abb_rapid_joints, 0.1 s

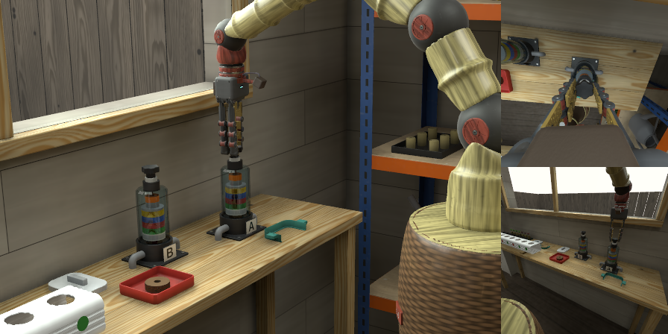R joints 45 34 20 63 0 63 -19, 544 -516 233, 0 -1 -100, -45 -90 1, 36. Torso joints 245. Base. Camera 465 1496 695, 2 -97 -25, -100 -1 -2
MoveAbsJ [45.1,34.1,19.5,62.6,-0.3,63.2,-18.5], vmax, fine, tool0;
g_MoveTo 36.0;
Set_torso [244.8];
Set_base [0.0,0.0,0.0];

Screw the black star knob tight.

MoveAbsJ [45.1,33.7,19.8,63.0,-0.4,62.8,13.1], vmax, fine, tool0;
g_MoveTo 27.2;
Set_base [0.0,0.1,0.0];
